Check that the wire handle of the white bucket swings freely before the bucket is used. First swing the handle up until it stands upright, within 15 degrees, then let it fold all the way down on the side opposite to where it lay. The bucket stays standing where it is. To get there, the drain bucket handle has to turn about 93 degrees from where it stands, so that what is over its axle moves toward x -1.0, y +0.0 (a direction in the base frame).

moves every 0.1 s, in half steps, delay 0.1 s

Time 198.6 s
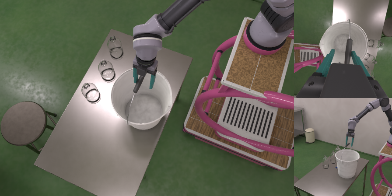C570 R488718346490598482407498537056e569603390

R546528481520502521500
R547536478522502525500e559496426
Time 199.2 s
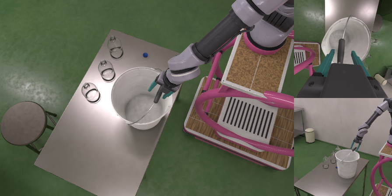C570 R502729340465594503413466536056e587601370

R540546484523506531500
R530548487521506529500
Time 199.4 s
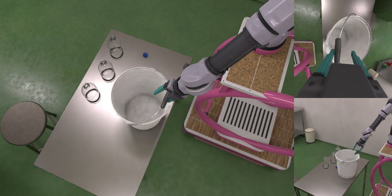C570 R507734338455589512418454534056e595605358

R526550488518506527500
R517552493513504518500
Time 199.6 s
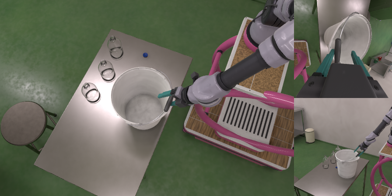C570 R511739336446582519424443531056e605613344

R510550498
R503544504
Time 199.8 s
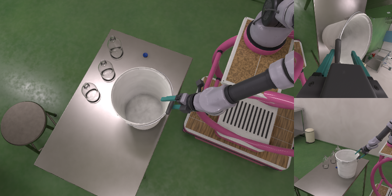C570 R513745335441577524429436529056e613623333

R502536502
R500532500
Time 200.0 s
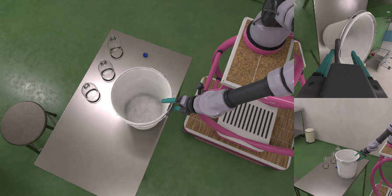C570 R513751336440576525430435529056e613627329

R500528502
R500516502
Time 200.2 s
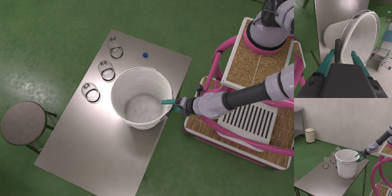C570 R513754335440576525430435529056e613631326

hold
hold
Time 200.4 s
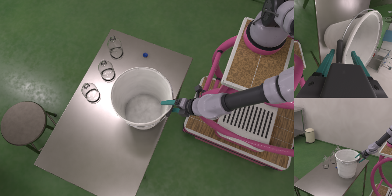C570 R513757335440576525430435529056e613633325

R514480496500500500524
R527462492
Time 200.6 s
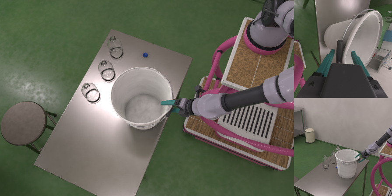C570 R513757335440576525429435529056e613633325

R533444489
R533434489
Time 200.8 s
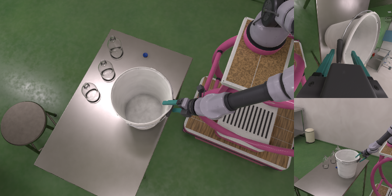C570 R516753334440576525429435529056e615629327

R529428489
R523430492
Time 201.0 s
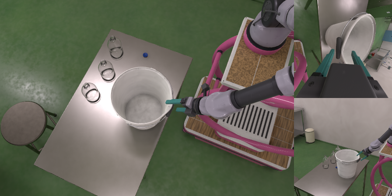C570 R519746333440576525429435529071e618623332

R515440494
R510454496
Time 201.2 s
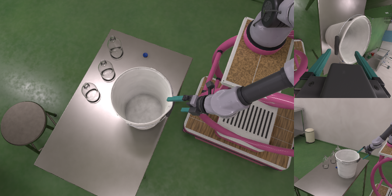C570 R521738332440576525429435529080e621616337

R506474499
hold
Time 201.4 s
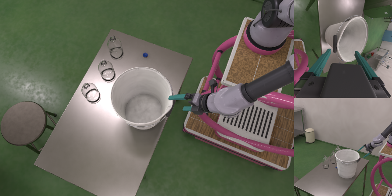C570 R522733332440576525429435529080e621613341

hold
R500498500
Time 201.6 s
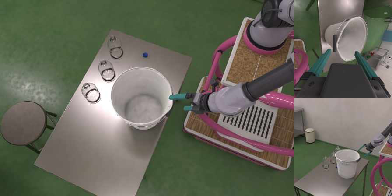C570 R523732332440576525429435529080e622612342

hold
hold
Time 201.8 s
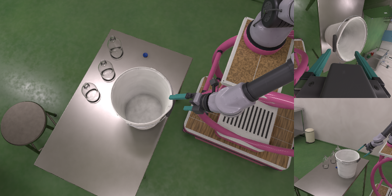C570 R523732332440576525429435529080e622612342

R502498502
hold
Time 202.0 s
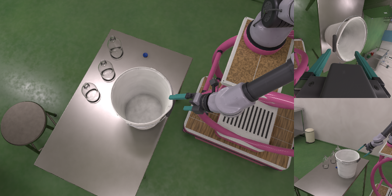C570 R523732331440576525430435529080e622612342

hold
hold
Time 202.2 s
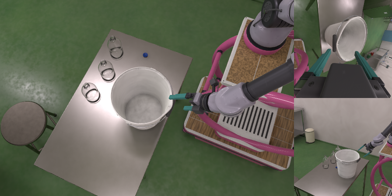C570 R523732332440576525430435529080e622612342

done
